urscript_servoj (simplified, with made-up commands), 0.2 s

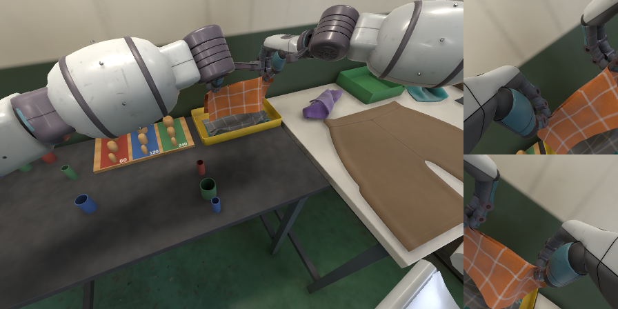R joints 111 89 -81 121 48 -44 52, 706 -474 202, 34 -1 -94, 94 -3 34, 0, tips 22 52 153, 30 70 152, 5 63 156. L joints 112 7 -83 100 28 -78 75, 741 -295 199, 32 -14 -94, -88 32 -35, 0, tips 23 -49 152, 34 -61 153, 7 -59 153. Torso joints 383. Head -32 49. Camera 219 -41 530, 56 -35 -75, -52 -85 0
right: servoj([1.9328, 1.5553, -1.4208, 2.1036, 0.8339, -0.7728, 0.9010])
right: rq_move(255)
right: set_thumb([0.022, 0.052, 0.153])
right: set_index([0.030, 0.070, 0.152])
right: set_middle([0.005, 0.063, 0.156])
left: servoj([1.9596, 0.1158, -1.4498, 1.7428, 0.4839, -1.3675, 1.3017])
left: rq_move(255)
left: set_thumb([0.023, -0.049, 0.152])
left: set_index([0.034, -0.061, 0.153])
left: set_middle([0.007, -0.059, 0.153])
set_torso([0.383])
set_head([-0.5505, 0.8494])

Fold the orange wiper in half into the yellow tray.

right: servoj([1.9274, 1.5095, -1.4186, 2.0591, 0.8232, -0.8087, 0.9227])
right: set_thumb([0.025, 0.082, 0.139])
right: set_index([0.029, 0.058, 0.147])
right: set_middle([0.006, 0.050, 0.149])
left: servoj([1.9594, 0.1087, -1.4623, 1.6916, 0.4827, -1.3223, 1.2917])
left: set_thumb([0.025, -0.072, 0.141])
left: set_index([0.029, -0.047, 0.146])
left: set_middle([0.007, -0.051, 0.149])
